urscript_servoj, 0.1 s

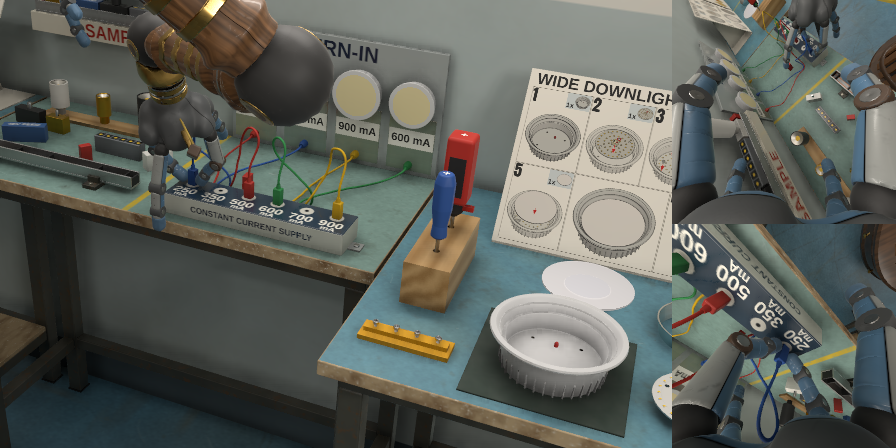R joints 55 53 -120 115 27 -73 -30, 554 -91 840, 34 11 -94, -29 96 1, 15, tips 0 -17 177, 115 0 177, -1 18 178, -116 0 177. L joints 49 23 -38 106 67 -106 34, 648 213 1066, 16 -72 -67, -97 -25 4, 195, tips 0 110 179, 110 0 179, 0 -110 179, -110 0 179. Torso joints 484. Camera -372 -1094 1476, 71 53 -47, 62 -78 6
servoj([0.9582, 0.9286, -2.0875, 2.0147, 0.4643, -1.2694, -0.5265]) # right
rq_move(235) # right
set_thumb([0.000, -0.017, 0.177]) # right
set_index([0.115, 0.000, 0.177]) # right
set_middle([-0.001, 0.018, 0.178]) # right
set_ring([-0.116, 0.000, 0.177]) # right
servoj([0.8542, 0.4015, -0.6579, 1.8517, 1.1614, -1.8532, 0.5923]) # left
rq_move(0) # left
set_thumb([0.000, 0.110, 0.179]) # left
set_index([0.110, 0.000, 0.179]) # left
set_middle([0.000, -0.110, 0.179]) # left
set_ring([-0.110, 0.000, 0.179]) # left
set_torso([0.484])

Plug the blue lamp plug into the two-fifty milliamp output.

servoj([0.9884, 0.9452, -2.1021, 2.0915, 0.4357, -1.3049, -0.5017]) # right
rq_move(230) # right
set_thumb([0.000, -0.020, 0.177]) # right
set_index([0.117, 0.000, 0.176]) # right
set_middle([-0.001, 0.021, 0.178]) # right
set_ring([-0.118, 0.000, 0.176]) # right
servoj([0.8548, 0.4006, -0.6579, 1.8537, 1.1613, -1.8539, 0.5926]) # left
